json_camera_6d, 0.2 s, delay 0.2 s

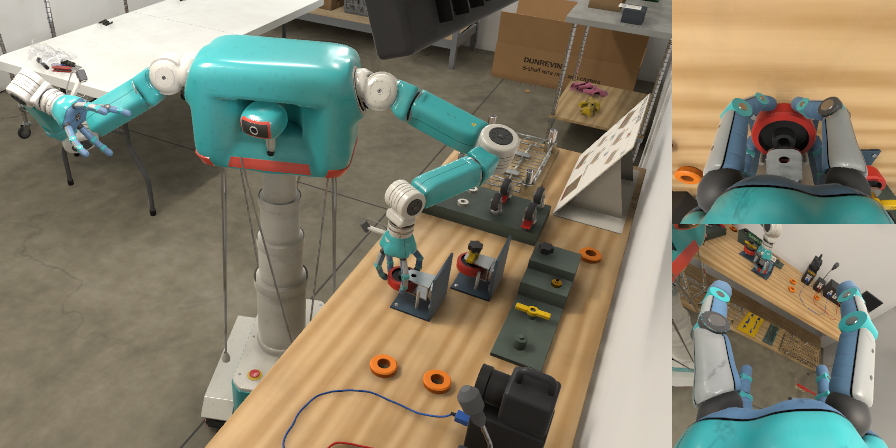R -521 -207 1460, 87 49 -9, -45 70 -55, 126, tips 0 -73 123, 72 0 123, 0 72 123, -72 0 123. L 138 120 1544, -6 81 58, -29 -57 77, 63, tips 0 20 123, 20 0 124, 0 -56 123, -56 0 123. Base. Camera 1012, 3 -83 -56
{"right": {"position": [-0.521, -0.207, 1.460], "rotation": [0.212, -0.518, -0.829, -0.452, 0.700, -0.553], "gripper": 0.126, "thumb": [0.000, -0.073, 0.123], "index": [0.072, 0.000, 0.123], "middle": [0.000, 0.072, 0.123], "ring": [-0.072, 0.000, 0.123]}, "left": {"position": [0.138, 0.120, 1.544], "rotation": [-0.956, 0.118, -0.270, -0.288, -0.569, 0.770], "gripper": 0.063, "thumb": [0.000, 0.020, 0.123], "index": [0.020, 0.000, 0.124], "middle": [0.000, -0.056, 0.123], "ring": [-0.056, 0.000, 0.123]}, "base": [0.000, 0.000, 0.000]}

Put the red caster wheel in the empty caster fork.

{"right": {"position": [-0.521, -0.207, 1.460], "rotation": [0.212, -0.519, -0.828, -0.452, 0.699, -0.554], "gripper": 0.126, "thumb": [0.000, -0.073, 0.123], "index": [0.072, 0.000, 0.123], "middle": [0.000, 0.072, 0.123], "ring": [-0.072, 0.000, 0.123]}, "left": {"position": [0.148, 0.122, 1.540], "rotation": [-0.956, 0.119, -0.270, -0.288, -0.568, 0.771], "gripper": 0.048, "thumb": [0.000, 0.013, 0.120], "index": [0.011, 0.000, 0.120], "middle": [0.000, -0.048, 0.123], "ring": [-0.047, 0.000, 0.123]}, "base": [0.000, 0.000, 0.000]}
